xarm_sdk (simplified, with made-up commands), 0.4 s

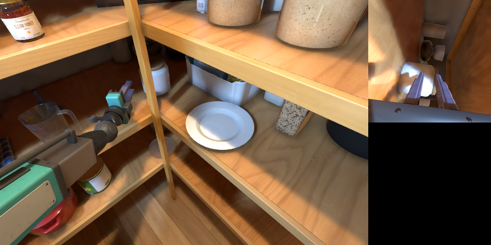R 887 -113 115, 100 -2 -4, 4 0 100, 30. Camera 227 -410 565, 70 8 -71, 6 -100 -6
arm.set_servo_cartesian([887.3, -112.7, 114.7, 92.2, 0.1, 88.9])
arm.set_gripper_position(196)

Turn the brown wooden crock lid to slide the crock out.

arm.set_servo_cartesian([891.8, -115.7, 118.5, 92.7, -3.4, 88.4])
arm.set_gripper_position(462)
